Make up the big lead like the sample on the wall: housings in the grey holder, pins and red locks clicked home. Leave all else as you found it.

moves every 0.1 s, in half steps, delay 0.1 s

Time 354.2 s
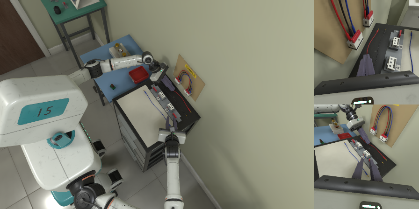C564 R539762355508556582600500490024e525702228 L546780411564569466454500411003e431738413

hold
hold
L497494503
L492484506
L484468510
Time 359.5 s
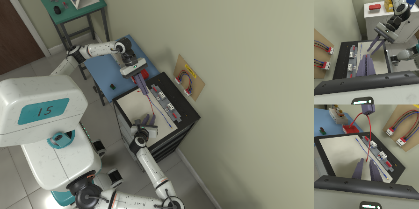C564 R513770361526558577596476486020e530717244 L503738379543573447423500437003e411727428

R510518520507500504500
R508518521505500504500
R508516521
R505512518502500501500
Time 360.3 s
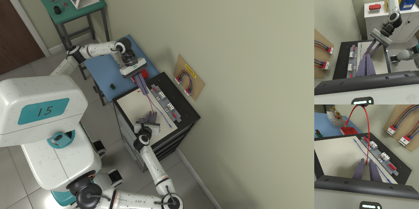C564 R516776368524555580597481484021e530724247 L503738379543573447423500437003e411727428

R500500500500500500479
hold
hold
hold
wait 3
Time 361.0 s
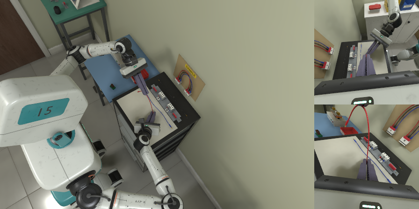C564 R516776368524555580597481484005e530724247 L503738379543573447423500437003e411727428

hold
R510496503501500503500e501490498 L503504499497500497500
R523488505503500505500e501482492 L505506497492498491500
R540480506503500509500e499480483 L510512495486498485500
R554472509507500513500e498474479 L513516492481498481500
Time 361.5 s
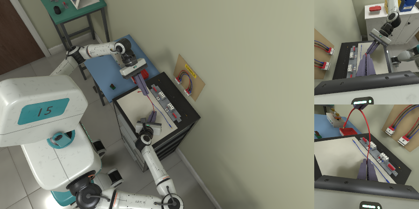C564 R518774369523554581597483484005e530722246 L504739379546570445423500436003e409729428

R563468512508500513500e499468483 L515518492477496480500
R565466512508502513500 L515516492474496477500
R557468518508502513500 L515518492474496477500
R549474524507502511500 L513516492476496478500
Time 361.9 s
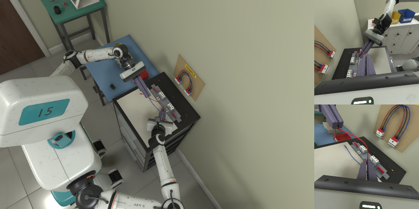C564 R531768371518552584598494483005e530716242 L507743377556552436425501434003e402740427

R536486532505502506500 L513518492476496478500
R521498538501500503500 L514518494474496477500
R513504538e504494541 L514518496476496478500
R507506530e502494532 L512516495479496481500
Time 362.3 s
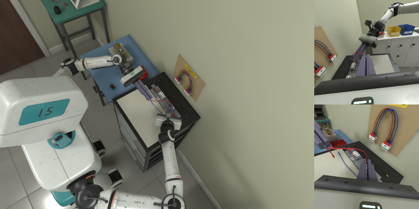C564 R539764378515550585598500482005e531712248 L510747375565529430427501432003e395753423

R503506518e502504521 L508512496484496484500
R503506509e501508511 L505508497488498490500
Re500504506
L501502498498500499500
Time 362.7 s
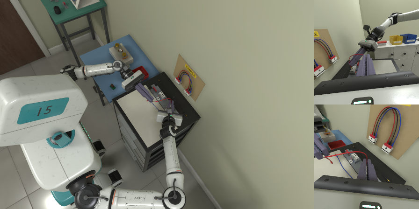C564 R540765383516550585598500482005e531712253 L512749375570512429429500430003e393761417

hold
hold
hold
L500500500
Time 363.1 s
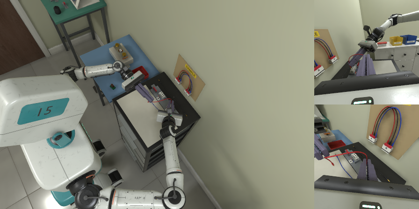C564 R540766383516550585598500482005e531712253 L512749375570511429429500430003e393762416

hold
hold
hold
hold
